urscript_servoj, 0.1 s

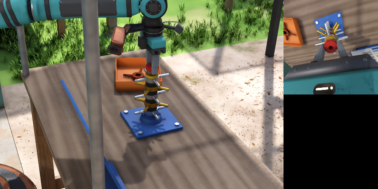R joints 25 9 78 0 93 159, 682 -285 218, 0 0 -100, -6 -100 0, 38. Camera 102 -1528 951, 34 78 -52, 92 -40 1
servoj([0.4297, 0.1517, 1.3671, -0.0008, 1.6167, 2.7708])
rq_move(167)

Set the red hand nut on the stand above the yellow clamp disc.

servoj([0.4294, 0.1534, 1.3658, -0.0007, 1.6177, 2.9323])
rq_move(141)
